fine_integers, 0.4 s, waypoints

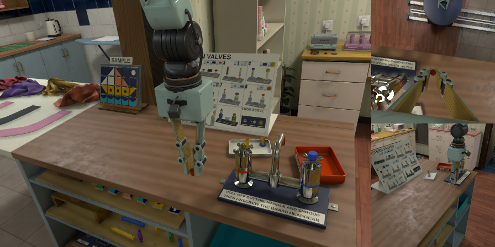R 683 -21 945, 0 -1 -100, 0 100 -1, 18. Camera 141 -331 1399, 77 45 -46, 46 -88 -10
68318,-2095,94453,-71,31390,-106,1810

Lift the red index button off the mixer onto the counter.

67798,-1212,89263,-70,31384,83,935
